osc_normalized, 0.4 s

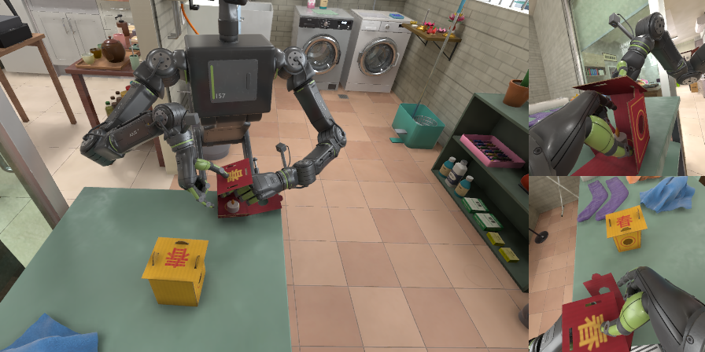R 456 -113 107, 13 73 -67, 72 -53 -45, 52, tips 15 1 124, 15 92 125, 6 43 74, -10 40 66, -21 39 60. L 427 -64 50, -15 -78 -61, -48 60 -65, 52, tips 15 -2 126, 15 -93 127, 6 -43 73, -10 -40 65, -21 -39 58. Base. Camera 1010 -164 619, -73 24 -64, 26 96 6

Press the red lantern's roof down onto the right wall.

[-0.002, -0.001, 0.001, 0.000, 0.000, 0.000, -0.07, 0.000, 0.000, 0.000, 0.000, 0.000, 0.000, 0.000, 0.000, 0.000, 0.000, 0.000, 0.000, 0.000, 0.000, 0.000, 0.020, 0.220, 0.063, 0.038, -0.022, -0.020, -0.30, 0.000, 0.000, 0.000, 0.000, 0.000, 0.000, 0.000, 0.000, 0.000, 0.000, 0.000, 0.000, 0.000, 0.000, 0.000, 0.000, 0.000, 0.000]
